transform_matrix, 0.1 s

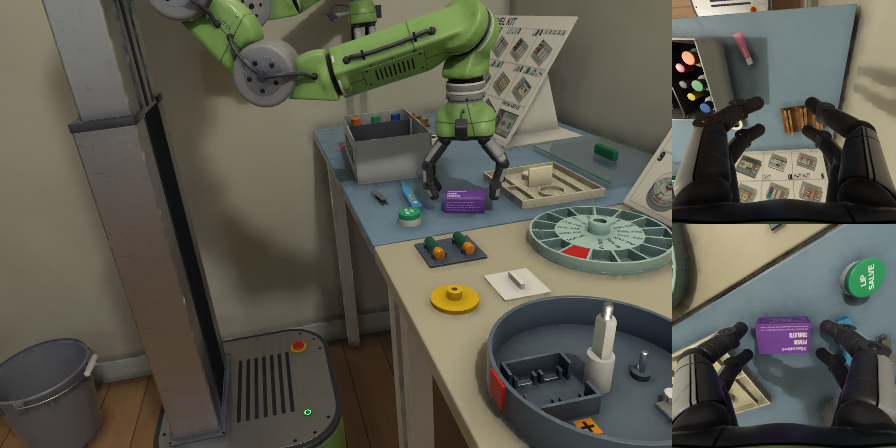R 473 -291 837, -1 -1 -100, -91 42 1, 80, tips 18 -48 146, 18 48 146, -18 47 146, -18 -48 147. L 440 290 995, 0 0 -100, 8 100 -1, 45, tips 19 30 147, 18 -30 146, -18 -31 146, -18 31 147. Base. Camera 167 -1030 1147, 10 91 -41, 98 -16 -11
right matrix: -0.424 -0.906 -0.011 0.473 -0.906 0.424 -0.010 -0.291 0.013 0.005 -1.000 0.837; gripper: 0.080; thumb: 0.018 -0.048 0.146; index: 0.018 0.048 0.146; middle: -0.018 0.047 0.146; ring: -0.018 -0.048 0.147
left matrix: -0.997 0.083 -0.002 0.440 0.083 0.997 -0.005 0.290 0.002 -0.005 -1.000 0.995; gripper: 0.045; thumb: 0.019 0.030 0.147; index: 0.018 -0.030 0.146; middle: -0.018 -0.031 0.146; ring: -0.018 0.031 0.147
base: 0.000 0.000 0.000

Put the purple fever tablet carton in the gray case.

right matrix: -0.424 -0.906 -0.006 0.473 -0.905 0.424 -0.011 -0.290 0.012 0.001 -1.000 0.828; middle: -0.018 0.048 0.146
left thumb: 0.019 0.031 0.147
